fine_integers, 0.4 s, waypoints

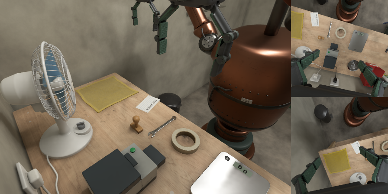R 371 -464 336, 0 0 -100, 0 100 0, 138. L 653 -4 397, 0 0 -100, 0 100 0, 138. Camera 954 200 565, -53 -60 -60, -75 66 -1
37145,-46444,33581,5,-31410,-12,13800,65295,-350,39734,-1,-31412,-9,13800

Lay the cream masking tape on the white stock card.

37183,-46489,33539,5,-31410,-12,13800,64698,-466,38094,-137,-31406,-23,13800
